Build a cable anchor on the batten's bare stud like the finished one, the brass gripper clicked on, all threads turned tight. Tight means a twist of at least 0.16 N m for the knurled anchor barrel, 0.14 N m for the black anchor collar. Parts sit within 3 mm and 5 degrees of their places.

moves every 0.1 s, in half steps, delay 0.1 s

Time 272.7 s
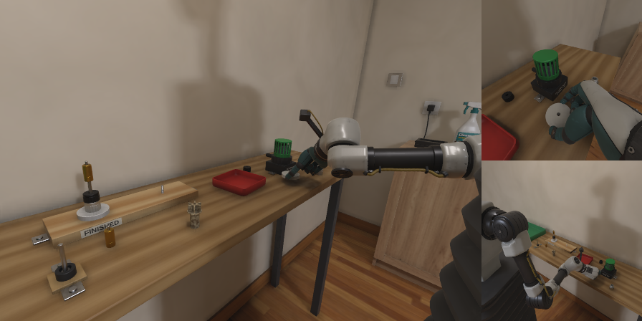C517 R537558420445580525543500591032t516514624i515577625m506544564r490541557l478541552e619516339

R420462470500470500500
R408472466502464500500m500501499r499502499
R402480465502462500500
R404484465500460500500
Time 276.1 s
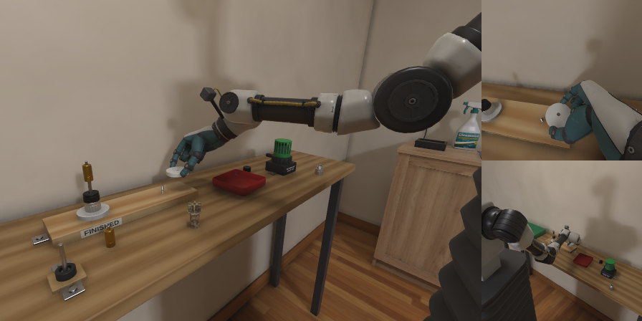C517 R458550390453580461437500577033t516514624i515577625m506545563r490543556l478541551e561501343

R493496487
R493496487
R493494489
R493494489
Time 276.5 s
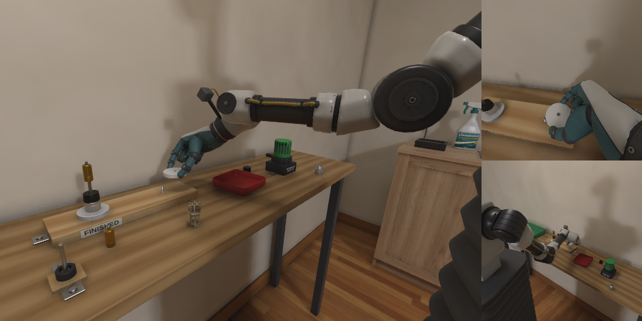C517 R456550388453580461437500577033t516514624i515577625m506545563r490543556l478541551e560501342

R493496489
R493496487
R493496487
R493496487
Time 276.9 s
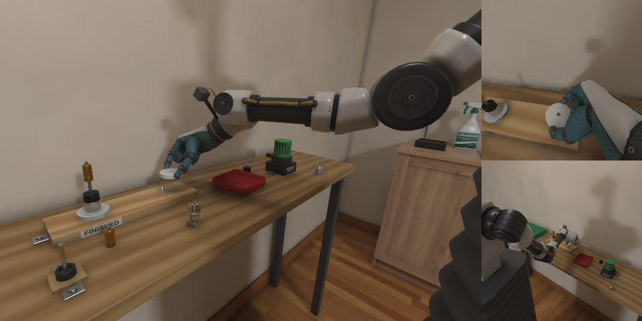C517 R455550386453580462437500578033t516514624i515577625m506545563r490543556l478541551e559500341

R493498487
R493498489
R495498490
R495496490
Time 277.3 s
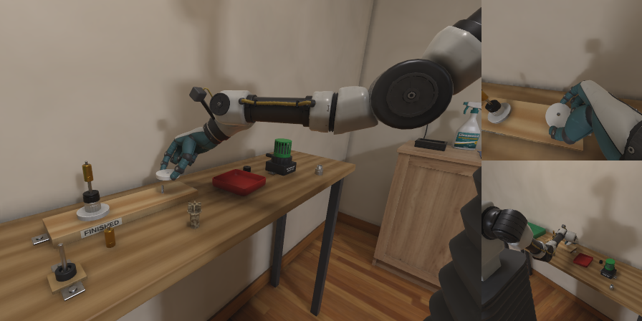C517 R453550384453580461437500577033t516514624i515577625m506545563r490543556l478541551e558500340

R495498488
R493498487
R493500487
R493502489
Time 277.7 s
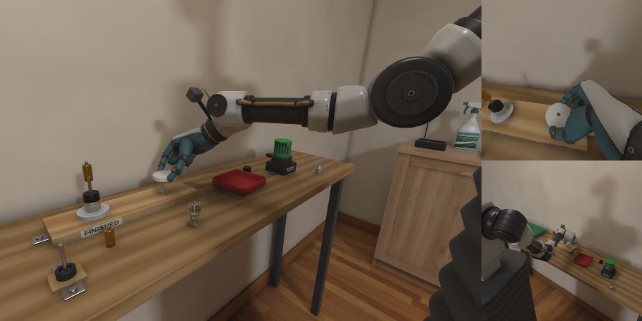C517 R452551382453580461437500577033t516514624i515577625m506545563r490543556l478541551e557499339

R497504492
R498506496
R500506498
R500504498
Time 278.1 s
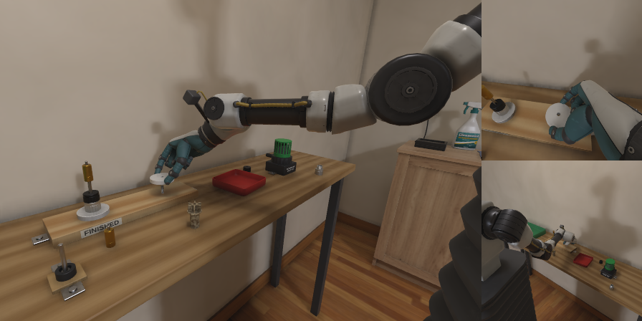C517 R451552381453580461437500577033t516514624i515577625m506545563r490543556l478541551e556498339

R502504498
R500504498
R502506496
R502506496
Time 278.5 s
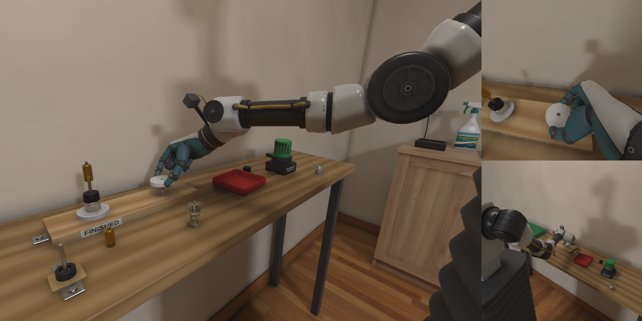C517 R450554382453580461437500577033t516514624i515577625m506545563r490543556l478541551e555498339

R502506496
R500506498
R500508498
R500508498
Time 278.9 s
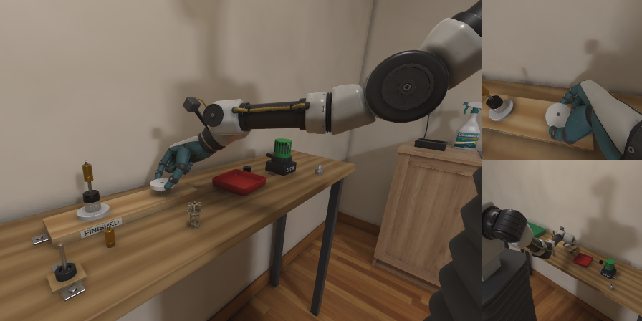C517 R451556381453580461437500577033t516514624i515577625m506545563r490543556l478541551e554497340

R500506498
R502506498
R502506498
R502508498
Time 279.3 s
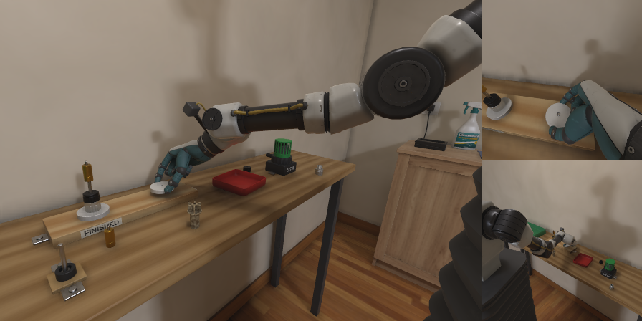C517 R451558381453580461437500577033t516514624i515577625m506545563r490543556l478541551e554496340

R500506498
R502506496
hold
hold
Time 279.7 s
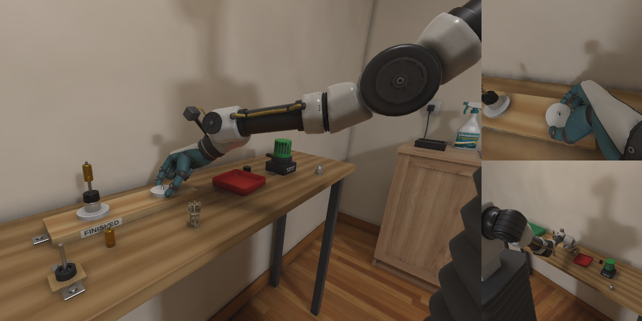C517 R451560381453580461437500577033t516514624i515577625m506545563r490543556l478541551e553496341

hold
R500496498t500512499i501488499
R500494498t500501500i500499500
Rt500498500i500502500
R502490498t500496500i500504500
R500482498t500492500i500508500m500499502r500499502l500499501
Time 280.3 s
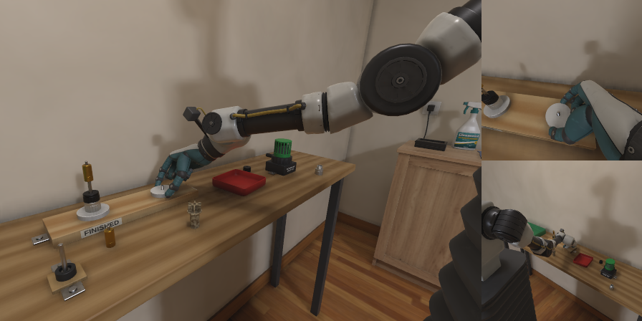C517 R450560381453580461437500577036t516511624i515579625m506545563r490543556l478541551e553496340

R502472498i500508500m500498506r500498504l500499504
R508458499t500497500m500498507r500499503l500499503
R518448505502502498500i500502500m500499507r500499506l501499505
R539442517502506494500m500500506
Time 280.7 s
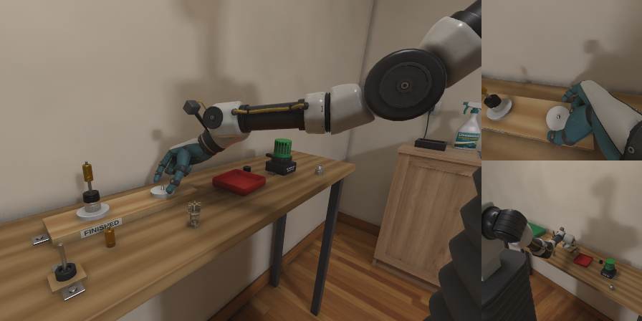C517 R451554382453580462437500578045t516505624i515587625m506543569r490541559l478540554e557499339

R562446528503508492500r500500504l500500503
R585456540503510490500r500500502l500500502
R599464549505512488500m500500501r500500502
R607472551505512486500l501500501
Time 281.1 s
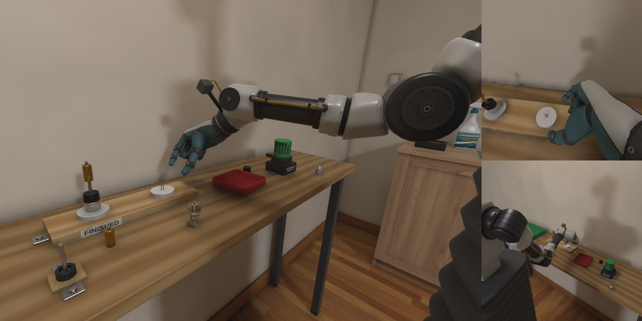C517 R467545390456584467443502582045t516506624i515587625m506543574r490541564l478540558e569507340

R607476551505514486500l501500501
R607478551505514486500r500499501
R607478551505516484500
R605478551505516484500
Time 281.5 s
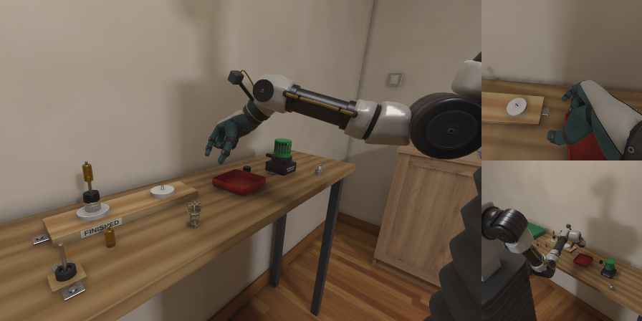C517 R485541399460588473450504587044t516506624i515587625m506543574r490540566l479540559e584511345

R607478551505516482500
R607478551507516482500
R607476551507518482500
R605478551507518482500
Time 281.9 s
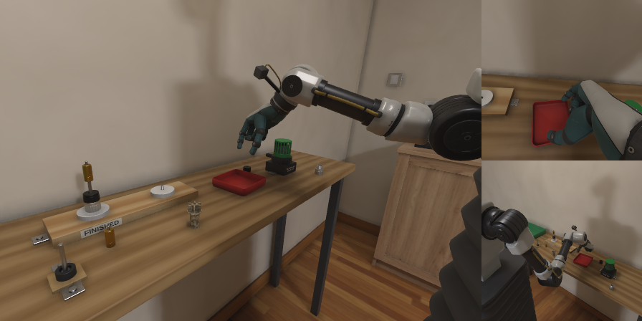C517 R506538410468593481461505592044t516506624i515587625m506543574r490540566l479540559e599511354

R605478553505518482500
R605478553505518482500
R607478553505518482500
R605478551507516482500
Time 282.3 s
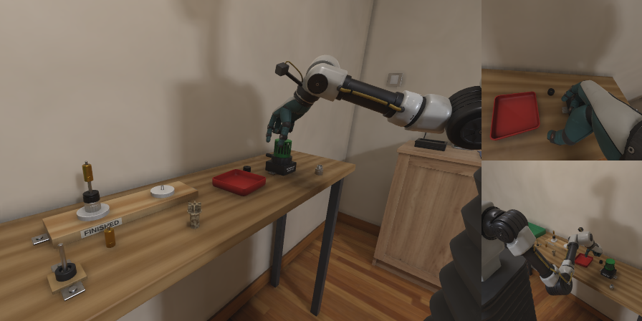C517 R530534423478597489475505597044t516506624i515587625m506543574r490540566l479540559e616505366

R605478551507516482500
R603480551505516484500
R603484551505516484500
R597502549505514486500
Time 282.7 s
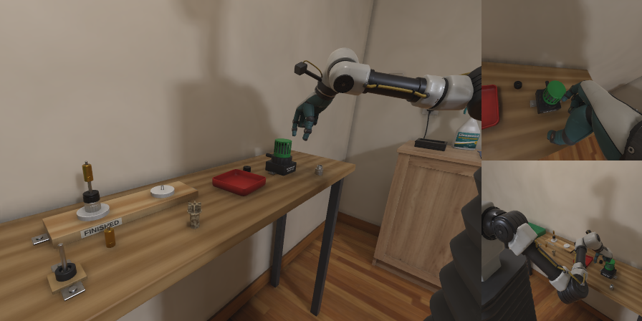C517 R549531432487599494485504599044t516506624i515587625m506543574r490540566l479540559e636486380

R591524546505514486500
R574554537505512488500
R552574528505512488500
R527582512503510490500
